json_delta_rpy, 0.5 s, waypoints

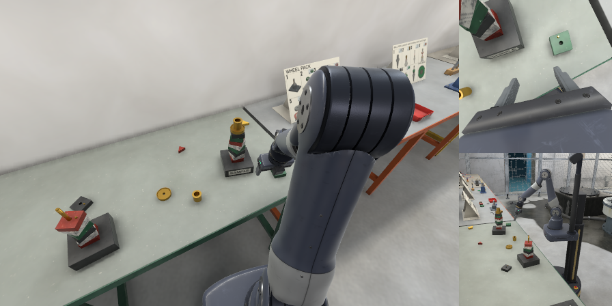R 462 -138 116, 34 -1 -94, -5 -100 0, 75. Base. Camera 19 133 705, 69 -18 -70, -25 -97 0

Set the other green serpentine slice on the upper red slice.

{"arm": {"position": {"x": 41.8, "y": -90.8, "z": -55.8}, "rotation": {"roll": -0.2, "pitch": 0.3, "yaw": 2.1}}, "base": {"forward": 0.1, "left": -0.2, "turn_left": 0.0}}
